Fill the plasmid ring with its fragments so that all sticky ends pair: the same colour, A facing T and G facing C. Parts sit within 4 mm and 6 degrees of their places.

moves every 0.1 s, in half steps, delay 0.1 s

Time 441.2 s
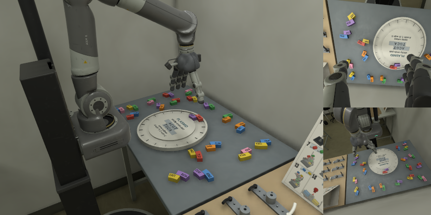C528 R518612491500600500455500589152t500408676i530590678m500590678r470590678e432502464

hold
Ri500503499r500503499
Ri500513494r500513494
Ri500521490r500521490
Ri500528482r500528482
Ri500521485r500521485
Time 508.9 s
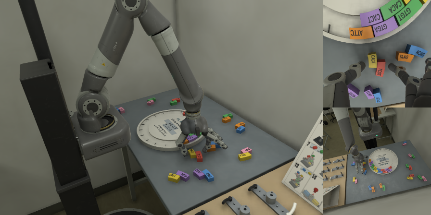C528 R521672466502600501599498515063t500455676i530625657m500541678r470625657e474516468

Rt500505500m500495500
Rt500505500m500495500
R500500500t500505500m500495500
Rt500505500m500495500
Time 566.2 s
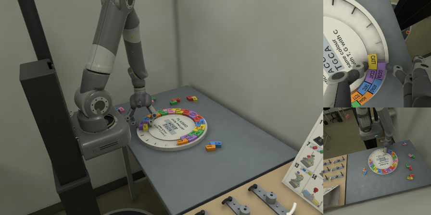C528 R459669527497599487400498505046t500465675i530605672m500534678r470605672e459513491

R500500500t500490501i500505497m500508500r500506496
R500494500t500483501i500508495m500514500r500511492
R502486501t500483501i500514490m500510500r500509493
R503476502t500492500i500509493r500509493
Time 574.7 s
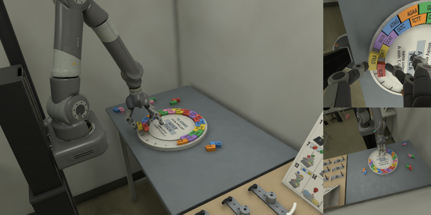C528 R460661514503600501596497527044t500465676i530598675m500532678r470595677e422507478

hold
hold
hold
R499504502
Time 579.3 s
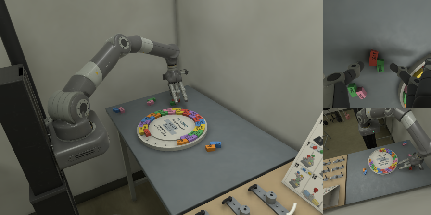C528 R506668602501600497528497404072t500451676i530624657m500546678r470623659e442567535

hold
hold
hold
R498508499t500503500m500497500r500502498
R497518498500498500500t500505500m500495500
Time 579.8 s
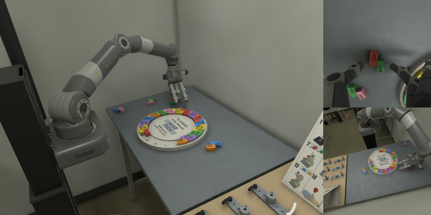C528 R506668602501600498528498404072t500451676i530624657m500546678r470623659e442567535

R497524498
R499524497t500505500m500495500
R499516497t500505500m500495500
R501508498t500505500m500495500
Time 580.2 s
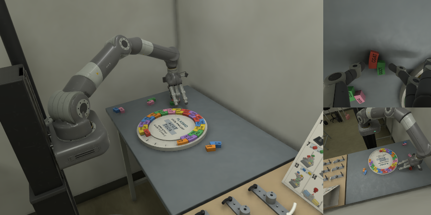C528 R505672602501600498529498404063t500456676i530624657m500542678r470622660e442569536

R500502500t500505500m500495500
Rt500505500m500495500
Rt500505500m500495500
R500498500t500505500m500495500
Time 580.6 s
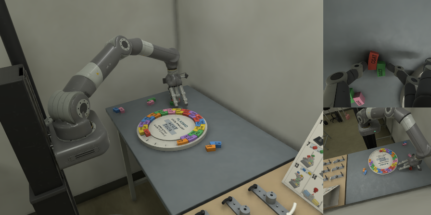C528 R505674602501600498529498404052t500461676i530624657m500536678r470622660e442569536

R500490500t500505500m500495500
R501480498t500501500m500499500
R499466495500496500500t500504499i500499501m500493498r500502498
R495454485500492500500t500507498i500495504m500487497r500498502
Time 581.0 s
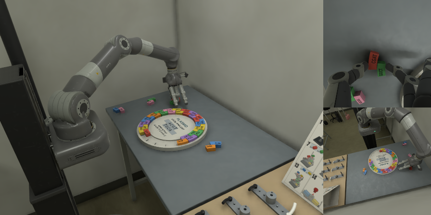C528 R505672602501600498529498404046t500464676i530624657m500534679r470622660e442568535

R487452467500482500500t500510497i500492507m500484495r500494505
R478458446498470499500i500492506m500485496r500491507
R469474425498458499500t500511498i500492506m500484496r500491506
R462488409499452502500i500492506m500485496r500494505
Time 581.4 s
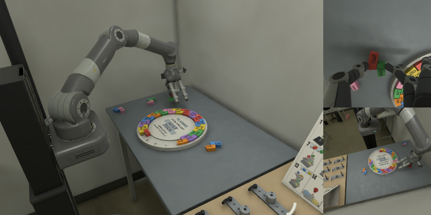C528 R503662595502600498542497409044t500465676i530618663m500532678r470616665e438555531

R459496398499446502500i500492505r500497502
R459498391497442501500i500492505
R455500389497440501500i500492505r500499500
R455500389497440501500i500492505r500498501
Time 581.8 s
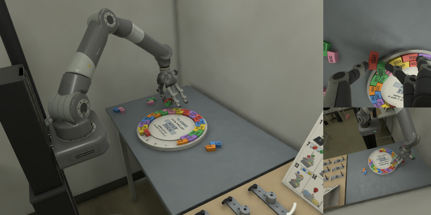C528 R494661573503600499575497434044t500465676i530608670m500532678r470608670e433535519

R456500387497440501500i500492504r500497502
R455500389499440502500i500495502r500495503
R455500389499442502500
R455500389497442501500t500510497i500496502r500498501
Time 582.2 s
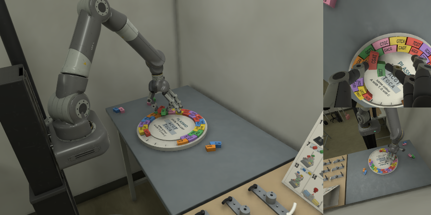C528 R484661549503600500597497475044t500465676i530599675m500532678r470605672e431521502

R455500389497440501500r500499501
R457500390497440501500
R461502395497444501500
R463504403499448502500i500499500r500503498
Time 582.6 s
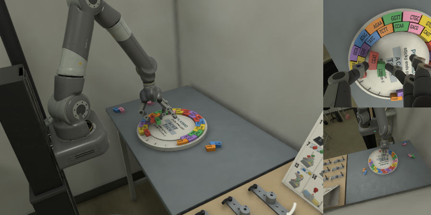C528 R474661524504600501598496521044t500465676i530596676m500532678r470603673e429511485

R469508422499458502500
R475512439497468501500
R483512461497478501500r500501499
R493508480499488502500r500499500
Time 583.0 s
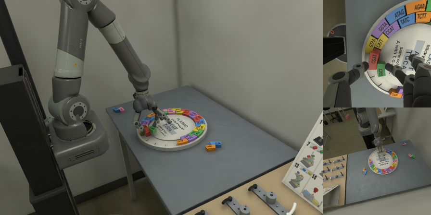C528 R467663506503600502585496552044t500465676i530594676m500532678r470605672e427508475

R498506492499496502500
R499504497r500496502
Rr500495503
hold
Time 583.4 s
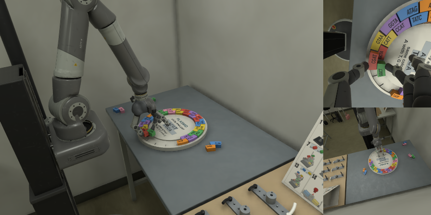C528 R466664504502600502582497557044t500465676i530594676m500532678r470604672e428508474

hold
R498502499
R498506499500498500500
R499514497
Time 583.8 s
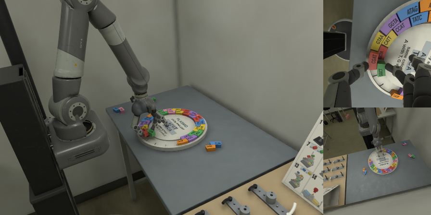C528 R466664504502600502583497556044t500465676i530594676m500532678r470600675e428508474

R499520497
R500522500
R500518500
R500510500
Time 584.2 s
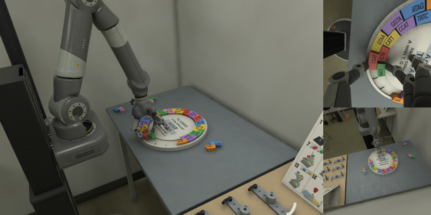C528 R466668503502600501582497557044t500465676i530594676m500532678r470599675e432509477

R500504500
hold
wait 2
R500502500t500505499m500492498
Rt500501500m500499500
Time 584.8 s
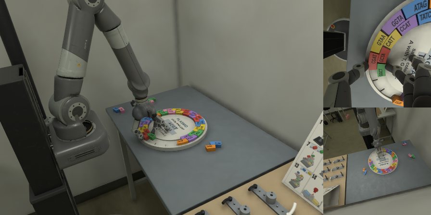C528 R466670503502600502582497557044t500465676i530594676m500532678r470599675e433510478

Rt500498500m500501500
Rt500497500m500503500
R501498498t500496500m500504500
R500496500t500492500i500509496m500509500r500507496
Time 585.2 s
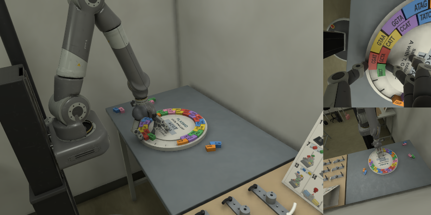C528 R466670503502600502582497557047t500463676i530594676m500534678r470599675e433510478

R500492500t500488500i500517491m500512500r500514491
R500486500t500490500i500517491r500514491
R500476504500502500500t500494500i500516489m500506500r500514490
R499470513500506500500i500514489r500513490
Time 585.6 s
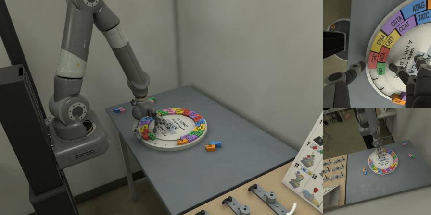C528 R466668503502600502582497557067t500454676i530608669m500544678r470610668e431509477

R500470537500514500500i500512491r500511491
R500474560500524500500i500508493
R501484586500536500500i500504497
R500494604500542500500
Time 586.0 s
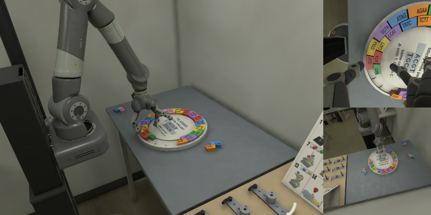C528 R466662511503600502588497548071t500452676i530623658m500546678r470623658e426508476

R502498614500546500500i500501499
R502500617500548500500
R501500616500548500500
R501500616503548499500
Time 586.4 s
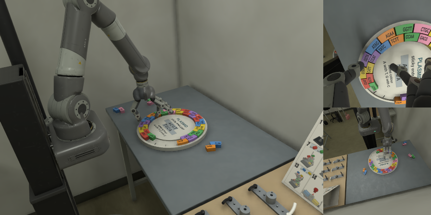C528 R466661535503600500599497515071t500452676i530624657m500546678r470624657e426513490

R502500617503548499500
R502500617500546500500
R502500617501546498500
R500500617503548499500
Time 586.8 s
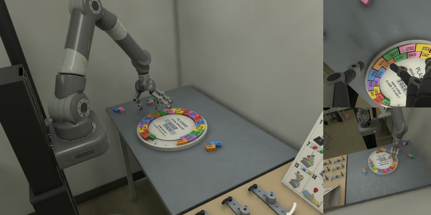C528 R467661561502600498598497478071t500452676i530624657m500546678r470624657e424521506

R501500616503548499500
R503502615503546499500
R503506612503544499500
R503512603501542498500
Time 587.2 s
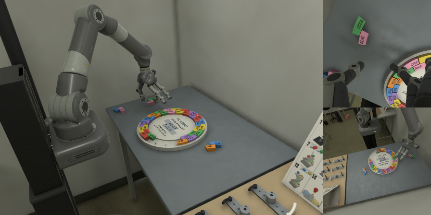C528 R467661587502600498583497444071t500452676i530624657m500546678r470624657e421534522

R501520586501536498500
R501526567503528499500
R500524544503518499500
R502518524503510499500
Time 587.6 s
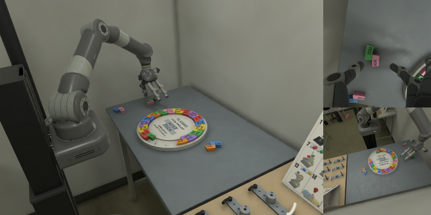C528 R467665606502600497564496423071t500452676i530624657m500546678r470624657e420550534

R503510511
R502504504
hold
hold
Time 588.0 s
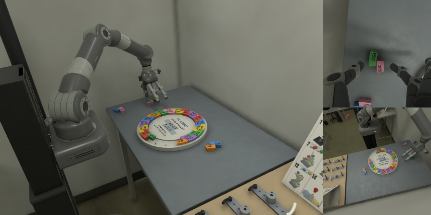C528 R467668610502600498561497420071t500452676i530624657m500546678r470624657e421554536

hold
R500510500t500505500m500495500
R498520499
R498524499t500505500m500495500
R498522499t500505500m500495500
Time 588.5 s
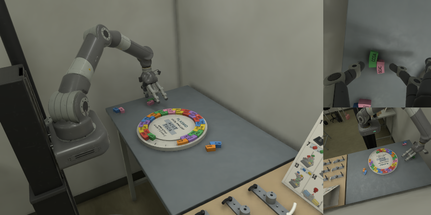C528 R467670610502600498561497421066t500454676i530624657m500544678r470624657e421555536

R500516500t500505500m500495500
R500510500t500505500m500495500
Rt500505500m500495500
Rt500505500m500495500
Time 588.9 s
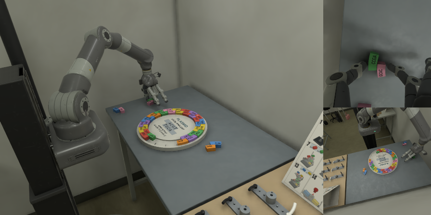C528 R467674610502600498561497421056t500459676i530624657m500538678r470624657e421557537

Rt500505500m500495500
R500498500t500505500m500495500
R500490500t500506500m500495500
R501478498t500503499i500500501m500496499
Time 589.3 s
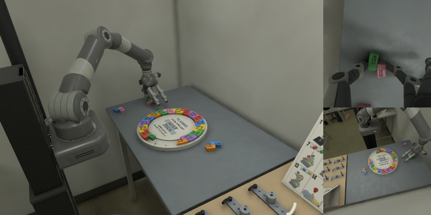C528 R467674610502600498561497421047t500464676i530624657m500534678r470624657e421557537

R500464493500496500500t500506498i500496504m500490497r500495504
R500456484500492500500t500509497i500493506m500484495r500493506
R504454461500482500500i500493506r500493506
R506460434500470500500t500510497i500492506m500484496r500492506
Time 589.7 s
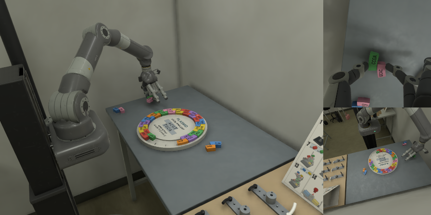C528 R467667608502600498563497422044t500465676i530621660m500533678r470621660e420552535

R506472404499458502500i500492506m500485496r500492506
R507486384499448502500t500510498i500492506r500492506
R510496374498442499500i500492505r500492505
R509498372498442499500i500492505r500492505
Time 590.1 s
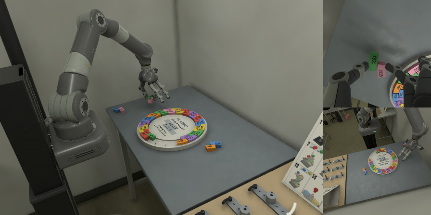C528 R468661589502600499584498445044t500465675i530612667m500532678r470612667e422535522

R507500371497442501500i500492505r500492505
R508500369497442501500i500492505r500492505
R508500369497440501500
R508498369497440501500
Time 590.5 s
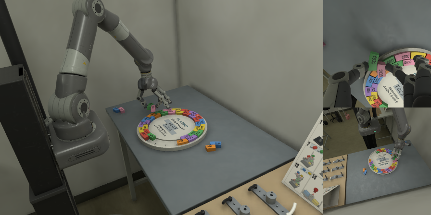C528 R470661560504600501599497488044t500465676i530603673m500532678r470603673e426521505

R509498372497442501500
R509500372497442501500
R509500372497442501500
R509500372499442502500
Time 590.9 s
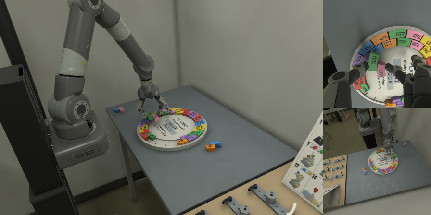C528 R472661532503600502594496533044t500465676i530600675m500532678r470599675e429513488

R508502378499444502500
R508506389497450501500
R507508412497458501500
R505510436497468501500
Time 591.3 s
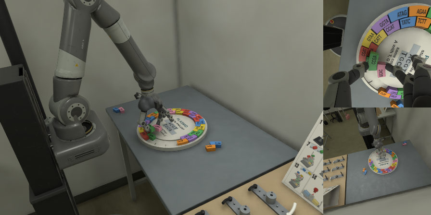C528 R474661505502600503573496569044t500465676i530600675m500532678r470599675e431508473

R503510458498482499500
R501508478498490499500
R501504491
hold
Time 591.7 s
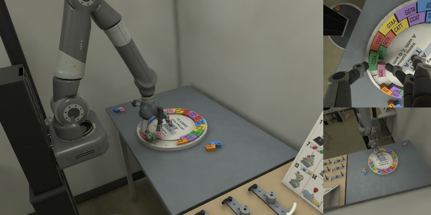C528 R475663495502600503560497580044t500465676i530599675m500532678r470599675e433508468

hold
hold
hold
R498502499
R496508500
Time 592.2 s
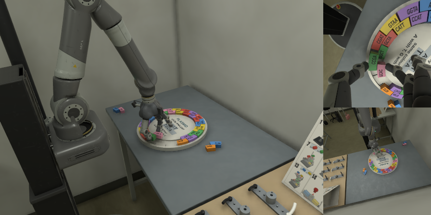C528 R475664495502600502560497580044t500465676i530599675m500532678r470599675e433508469

R497516501
R500522500
R500522500
R500518500
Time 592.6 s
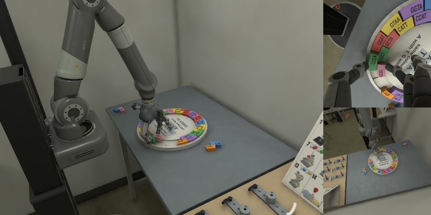C528 R474667495502600502560497580044t500465676i530599675m500532678r470599675e436509471

R500512500
hold
R500502500
hold
hold
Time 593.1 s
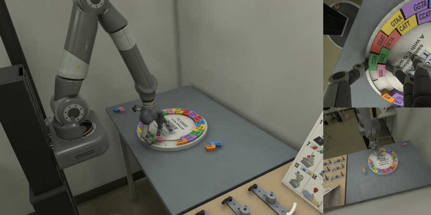C528 R474670495502600502560497580044t500465676i530599675m500532678r470599675e439511472

hold
Rt500505499m500492499
Rt500499500m500499500
Rt500498500m500501500
Rt500497500m500503500
Rt500497500m500504500
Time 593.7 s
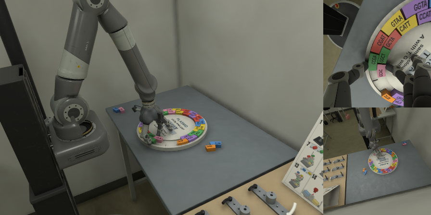C528 R474670495502600502560497580046t500464676i530599675m500533678r470599675e439511472

R500496500t500492500i500507496m500508500r500507496
R500492500t500488500i500514491m500514500r500514491
R500486500t500490500i500515491m500510500r500515491
R498476503i500514490r500514490
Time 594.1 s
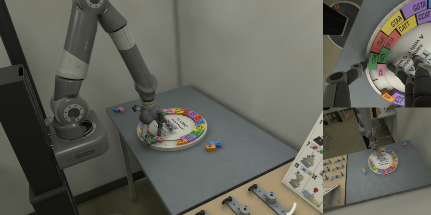C528 R474669495502600502560497580060t500458676i530605672m500541678r470604672e438510472

R493470512i500513490r500513490
R480470530500504500500i500510492r500510492
R467474553500506500500i500507494r500507494
R454484577500508500500
